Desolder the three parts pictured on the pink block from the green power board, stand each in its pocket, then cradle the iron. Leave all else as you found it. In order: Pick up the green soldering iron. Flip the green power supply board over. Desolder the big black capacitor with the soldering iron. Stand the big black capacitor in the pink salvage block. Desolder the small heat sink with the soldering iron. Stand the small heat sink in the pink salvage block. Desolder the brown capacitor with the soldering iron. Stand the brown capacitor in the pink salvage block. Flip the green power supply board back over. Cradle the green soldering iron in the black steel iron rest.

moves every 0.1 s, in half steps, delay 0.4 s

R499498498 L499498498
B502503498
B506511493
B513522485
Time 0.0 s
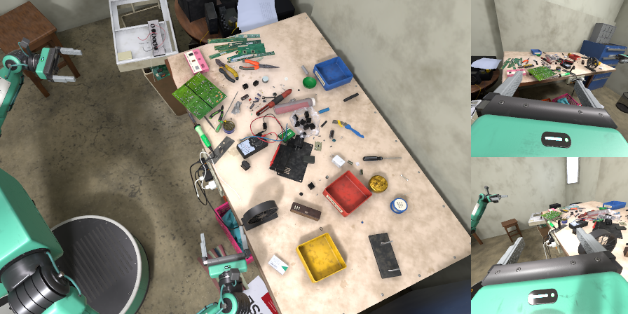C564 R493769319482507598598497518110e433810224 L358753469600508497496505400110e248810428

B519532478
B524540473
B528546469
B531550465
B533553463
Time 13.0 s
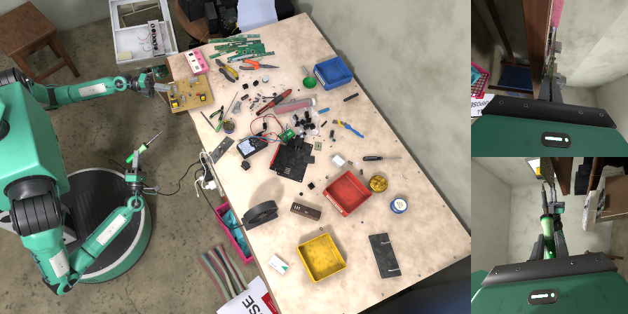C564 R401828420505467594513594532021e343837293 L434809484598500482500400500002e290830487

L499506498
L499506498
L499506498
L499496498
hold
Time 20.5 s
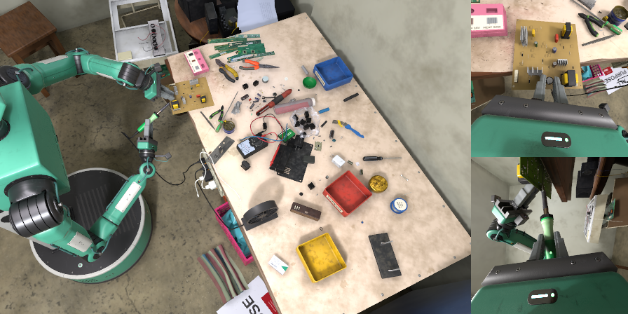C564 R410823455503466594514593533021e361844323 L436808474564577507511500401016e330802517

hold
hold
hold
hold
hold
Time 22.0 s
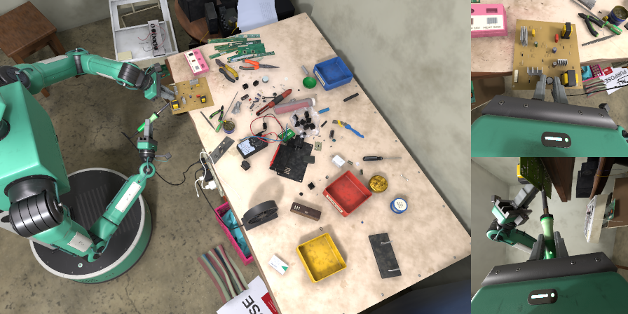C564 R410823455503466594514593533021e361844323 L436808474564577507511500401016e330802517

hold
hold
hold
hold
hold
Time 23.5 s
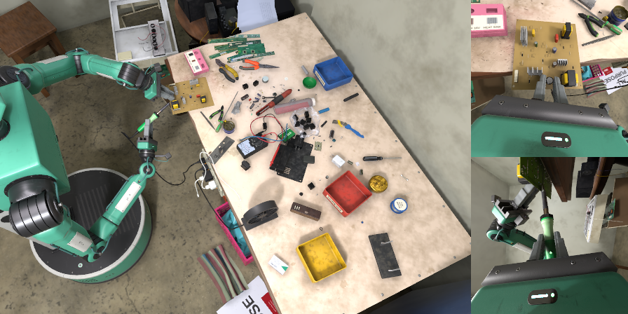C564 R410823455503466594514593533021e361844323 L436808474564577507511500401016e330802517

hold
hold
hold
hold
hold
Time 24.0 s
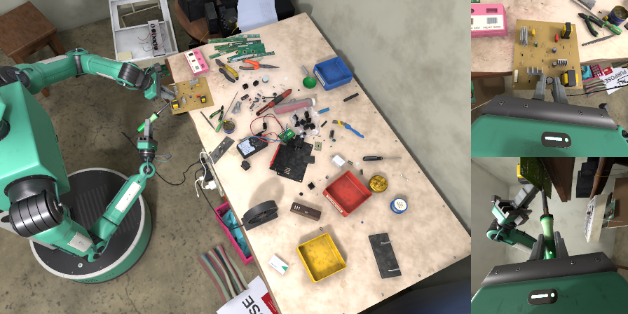C564 R410823455503466594514593533021e361844323 L436808474564577507511500401016e330802517

hold
hold
hold
hold
hold
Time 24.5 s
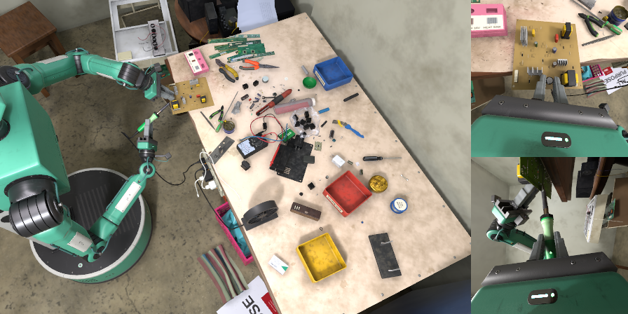C564 R410823455503466594514593533021e361844323 L436808474564577507511500401016e330802517

hold
hold
R500498497
R499502498
R498502501
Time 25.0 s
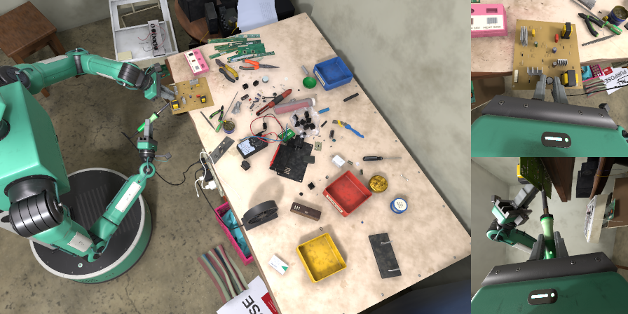C564 R410823455503466594514593533021e361844323 L436808474564577507511500401016e330802517

R498502504
R497498505
R497496505
R498494504
R500494500
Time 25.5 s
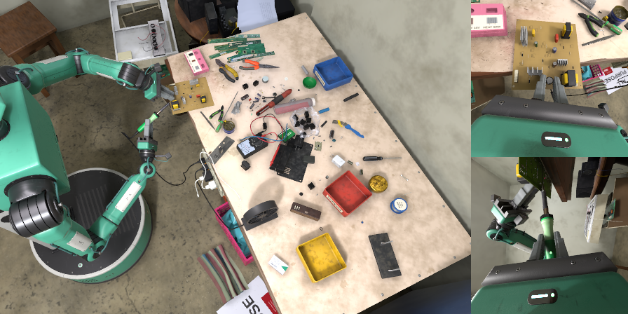C564 R409824456503466594514593534021e360844324 L436808474564577507511500401016e330802517

R499494498
R497494497
hold
hold
hold
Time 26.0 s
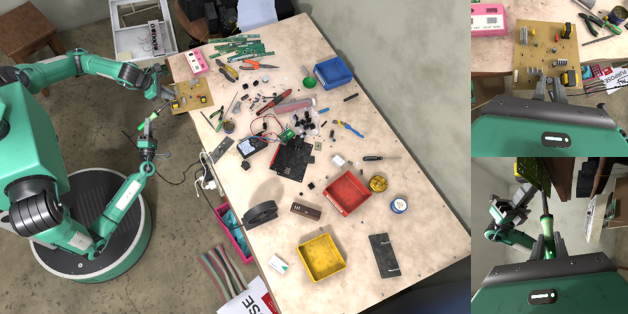C564 R409823457503466594514593533021e361844324 L436808474564577507511500401016e330802517

hold
hold
hold
hold
hold
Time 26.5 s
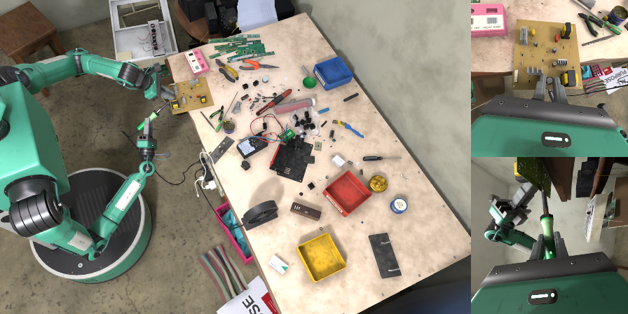C564 R409823457503466594514593533021e361844324 L436808474564577507511500401016e330802517

hold
hold
hold
hold
hold
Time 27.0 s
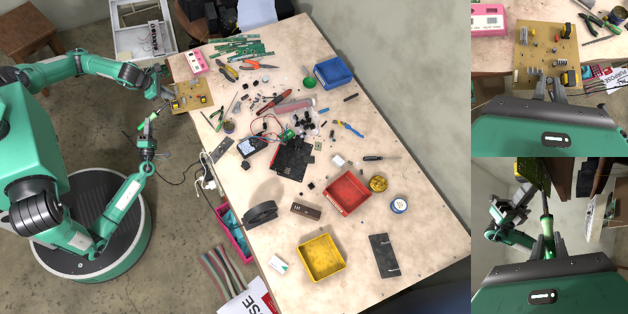C564 R409823457503466594514593533021e361844324 L436808474564577507511500401016e330802517

hold
hold
hold
hold
hold
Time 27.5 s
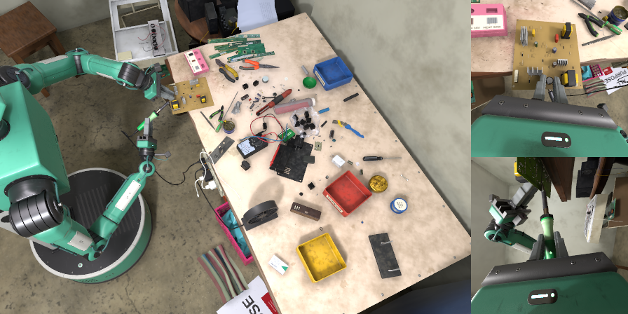C564 R409823457503466594514593533021e361844324 L436808474564577507511500401016e330802517

hold
hold
hold
hold
hold
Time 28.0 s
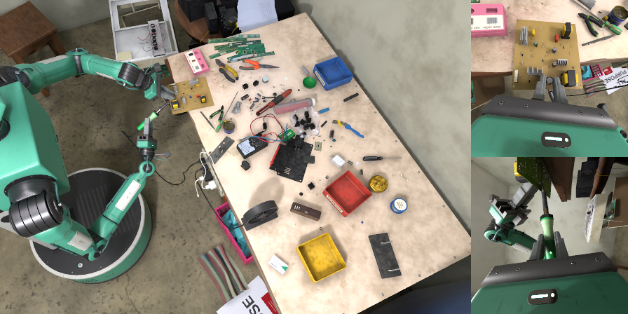C564 R409823457503466594514593533021e361844324 L436808474564577507511500401016e330802517

hold
hold
hold
hold
hold
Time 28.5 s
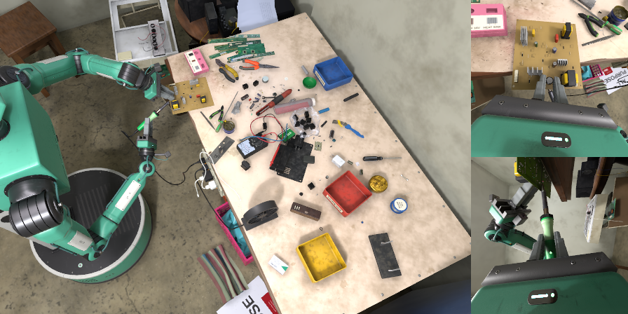C564 R409823457503466594514593533021e361844324 L436808474564577507511500401016e330802517

hold
hold
hold
hold
hold
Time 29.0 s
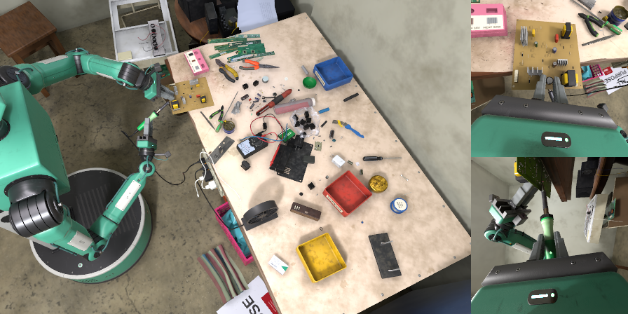C564 R409823457503466594514593533021e361844324 L436808474564577507511500401016e330802517

hold
hold
hold
hold
hold
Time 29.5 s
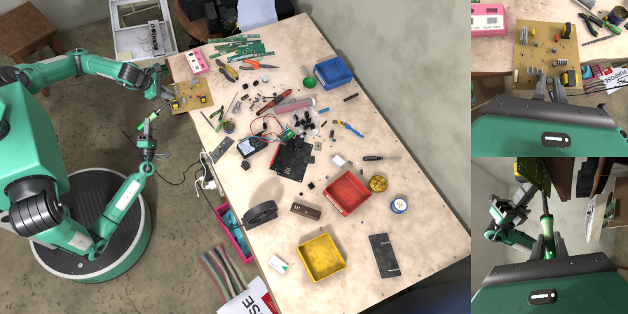C564 R409823457503466594514593533021e361844324 L436808474564577507511500401016e330802517

hold
hold
hold
hold
hold
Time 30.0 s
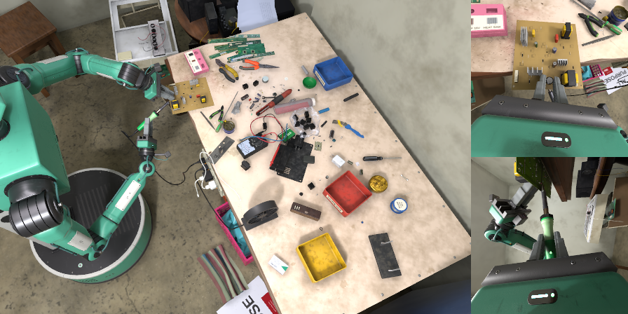C564 R409823457503466594514593533021e361844324 L436808474564577507511500401016e330802517

R499500498
R499502498
R497504497
R496504495 L499496498
R495506494 L499494498
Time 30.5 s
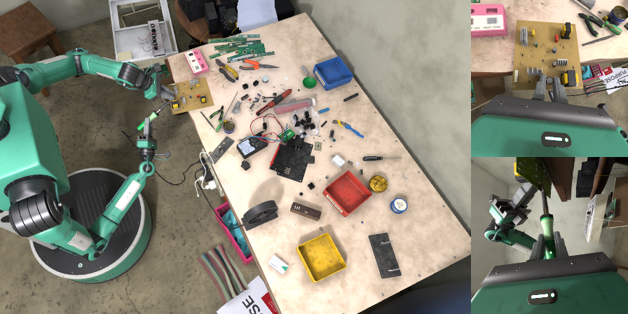C564 R409823457503466594514593533021e361844324 L436808474564577507511500401016e330802517

R495506494
R492504494 L500494497
R491502492 L500494497
hold
hold
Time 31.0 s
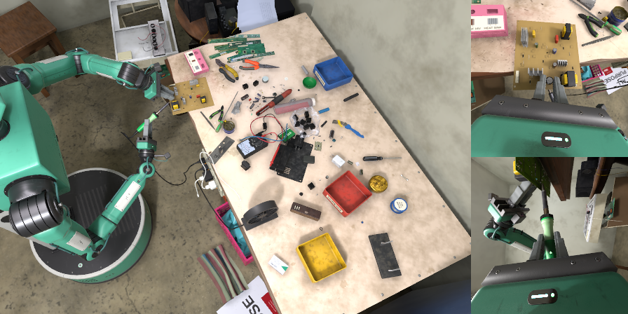C564 R408825456503466594514593533021e359844324 L436808474564577507511500401016e330802517

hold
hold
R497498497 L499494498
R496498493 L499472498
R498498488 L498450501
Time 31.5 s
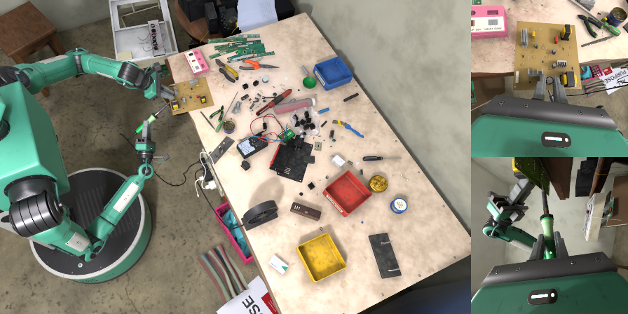C564 R407826455503466594514593533021e357844323 L436807474564577507511500401016e330802517

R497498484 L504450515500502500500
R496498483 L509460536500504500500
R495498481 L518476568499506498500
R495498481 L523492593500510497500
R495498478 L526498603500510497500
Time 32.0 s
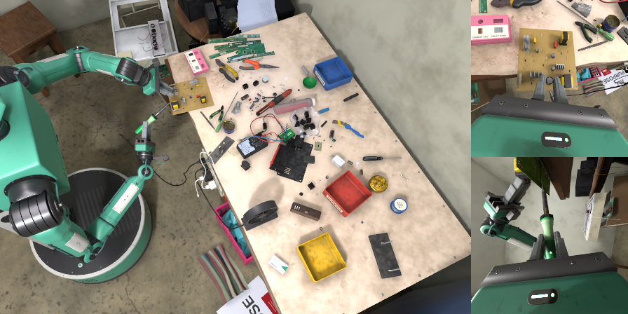C564 R407826453503466594514593533021e357844322 L437799476564577507510501401017e333799518

R495498478e487498485 L526498606500510497500
R495498478e489498486 L526496606502510496500
R495498481e491498486 L526496606502510496500
R496498483e494498487 L526498600500510497500
R497498484e495498488 L525498596500510497500
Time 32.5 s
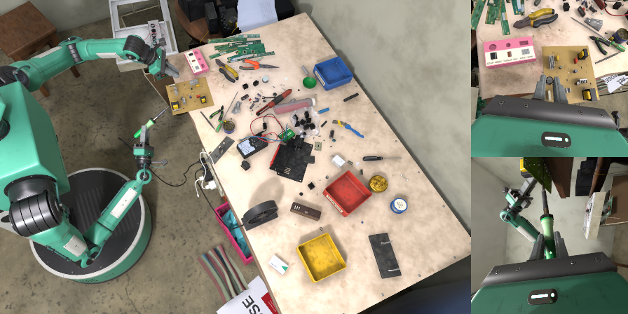C564 R406826448503466594514593533021e354844317 L443797500565576501502500400016e326792525

R496498485e495498491 L518500578500508497500
R497498487e495500491 L515504563
R498498488498500501500e496500493 L511506548502504499500
R498498491e499500496 L508506535
R499498496501500502500 L504502517
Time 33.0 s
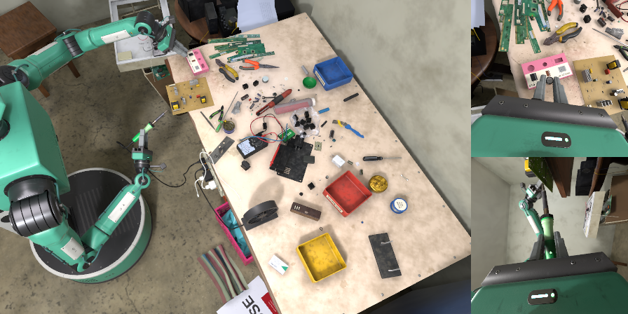C564 R405826444503466594514593533021e353843314 L450797526567574495493499400016e325787527

R499498498 L501498504
hold
hold
L516504494
L532510492500502497500
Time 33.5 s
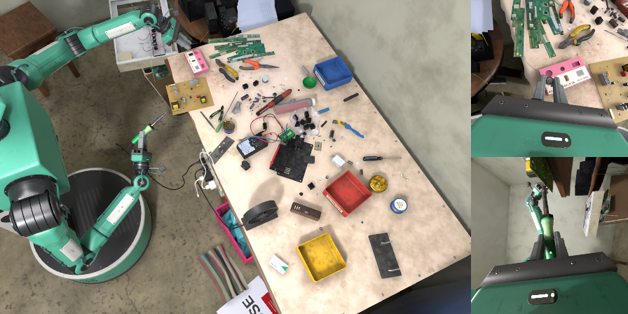C564 R404826442503466594513593533021e351843312 L452799536567574493490500401016e328786527

L533512493
L523512494
L512514495
L503514497
hold
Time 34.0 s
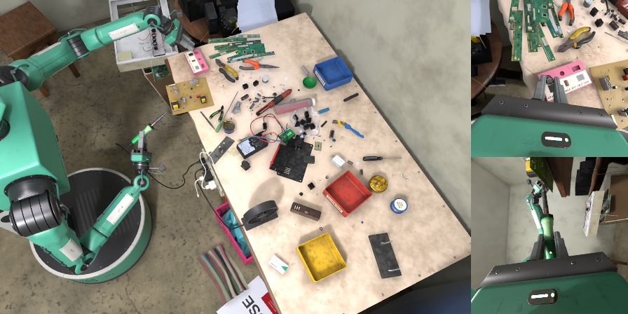C564 R404826442503466594513593533021e351843312 L457801535568573492489500401016e331787526

hold
hold
hold
hold
L499498498
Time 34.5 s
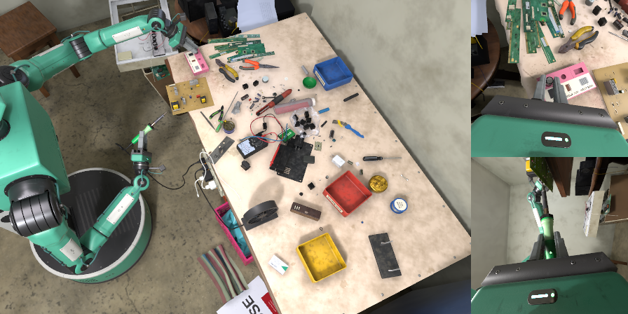C564 R404826442503466594513593533021e351843312 L459804535568573493489500401016e333788524

hold
L499500498501500502500
L499502498
L500504497
L500504497
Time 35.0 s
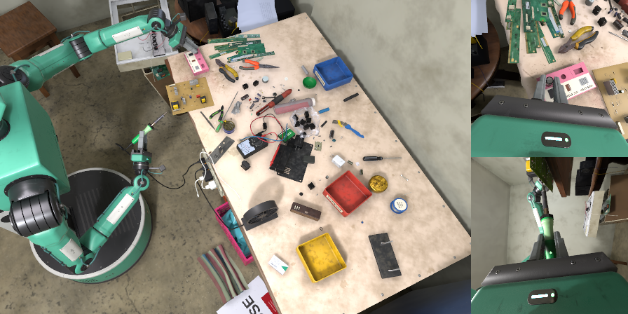C564 R404826442503466594513593533021e351843312 L459804535568573493489500401016e333788524

L499504498
L499504498
L499504498
L499504496
L499502496
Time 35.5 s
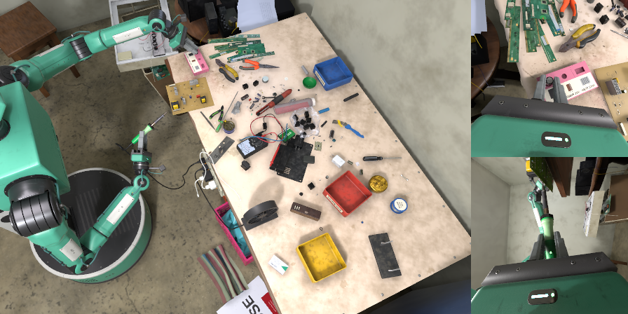C564 R404826442503466594513593533021e351843312 L459806535567574493489500401016e334788524

hold
L499502498
hold
L499498498500500500500
hold
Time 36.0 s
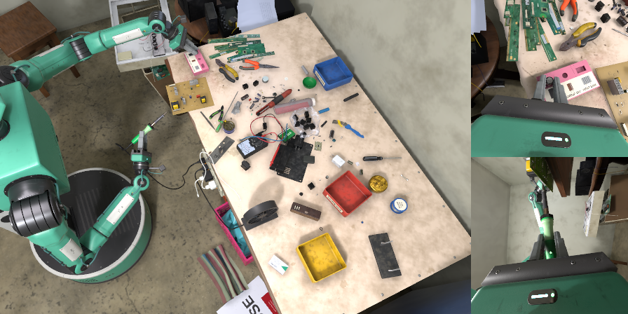C564 R404826442503466594513593533021e351843312 L459807535568573493489500401016e333789524

hold
hold
hold
hold
hold
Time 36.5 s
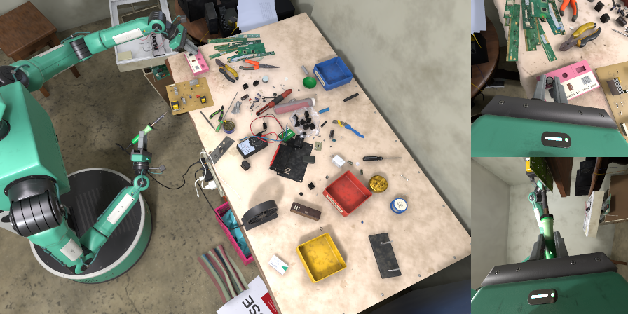C564 R404826442503466594513593533021e351843312 L459807535568573493489500401016e333789524

hold
hold
L499498498500500500510
hold
hold
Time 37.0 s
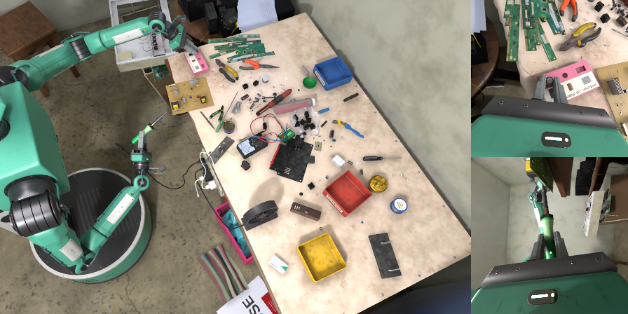C564 R404826442503466594513593533021e351843312 L459807535568573493489500401016e333789524

hold
L497488497
L489468496
L484454490501504502500
L481458471503516503500
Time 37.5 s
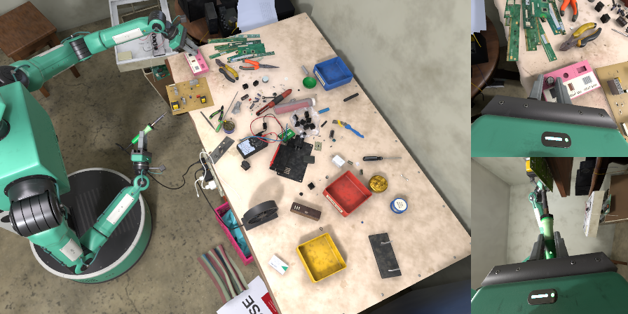C564 R404826442503466594513593533021e351843312 L459807535568573493489500401025e333789524

L485472447503530503500
L487484425504542505500
L486490408505550506500
L485494403505554506500
L483496405502554506500
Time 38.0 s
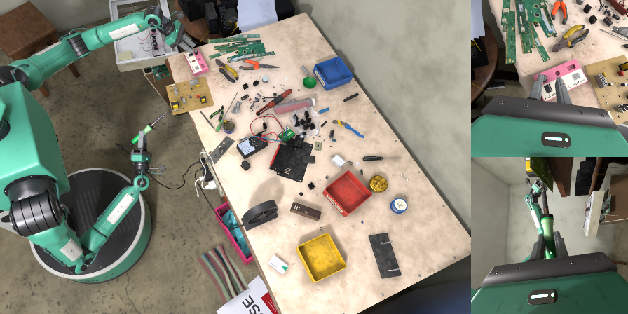C564 R404826442503466594513593533021e351843312 L456799531566574488481501402026e332786526

L485494406502554506500
L485494406505554506500
L482494406505554506500
L482494409505552506500
L484494417504548505500
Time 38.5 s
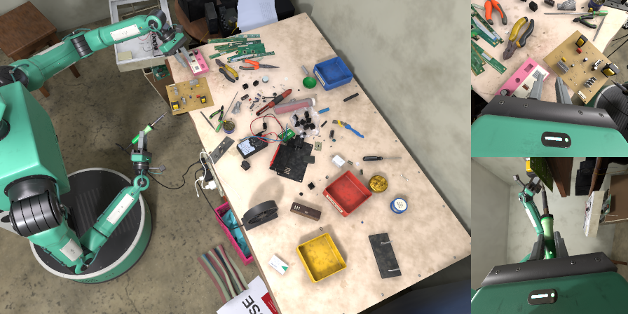C564 R404826442503466594513593533021e351843312 L452797504547579460433502426026e338785524

L485494429502542506500
L488496448501530504500
L492496465501520502500
L496498485
L499498496501502502500
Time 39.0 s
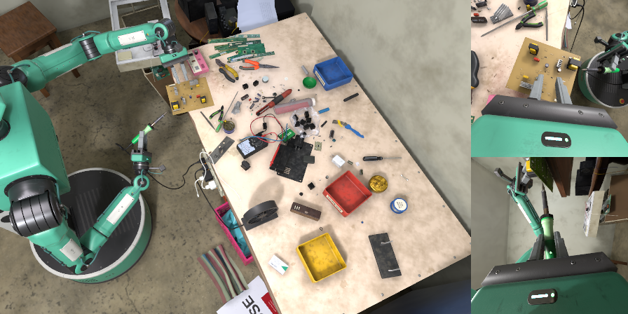C564 R404826442503466594513593533021e351843312 L447796481520583447407500464026e349783520

hold
L499498498500500500500
R507498502 L499504493500500500496e502512493
R525498511 L503520482
R541498521 L507534474
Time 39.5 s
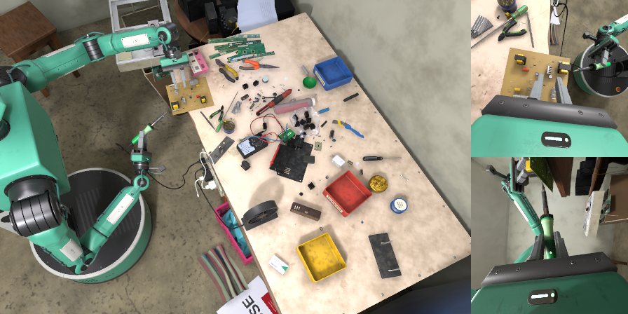C564 R404826442503466594513593533021e351843312 L446796477514583447404499473026e352783519

R546500524499500498500 L505534472500498500497
R542500522 L504530473
R534496519 L503526479
R527494514 L503518485502500499500
R521494513 L501516486
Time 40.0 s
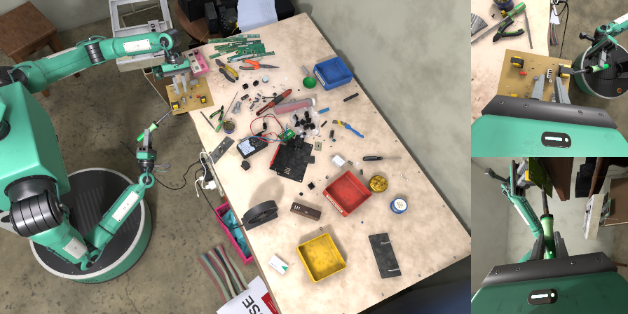C564 R412827446503467594514593533021e359844317 L447802472514583446404499473019e353787516

R513494510 L501514486
R507496505 L501508492
hold
hold
L499498498500500500490
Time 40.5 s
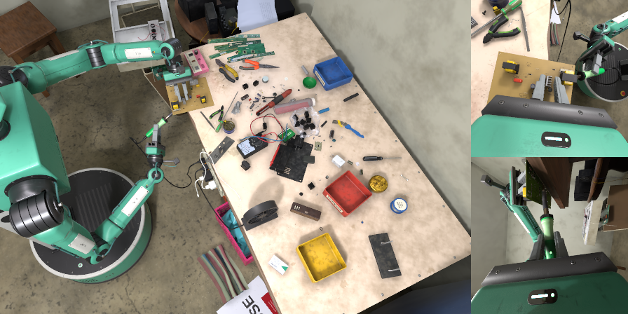C564 R419826451503467594514594533021e365844322 L448808468515583447404500472019e353790515

hold
hold
hold
L499496498500500500497
hold
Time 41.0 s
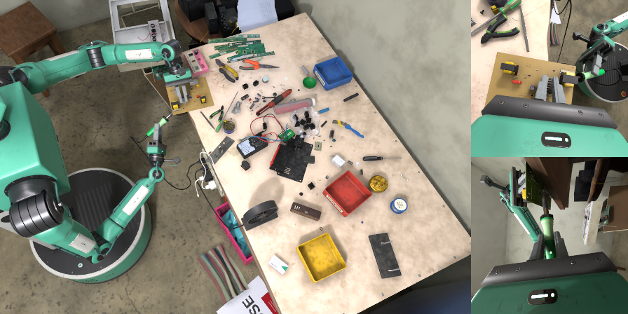C564 R419826451503467594514594532021e365844322 L448809468515583447404500472010e353790514

R499496498 L496494498
L492492496
R499494498 L491494495
R499492498 L489496493
L486496493
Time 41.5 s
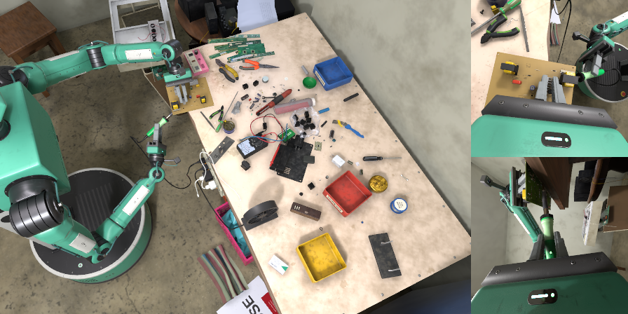C564 R419826451503467594514594532021e365844322 L448809468515583447404499472010e353790515

R499494498 L488494495
L493494495
hold
hold
hold
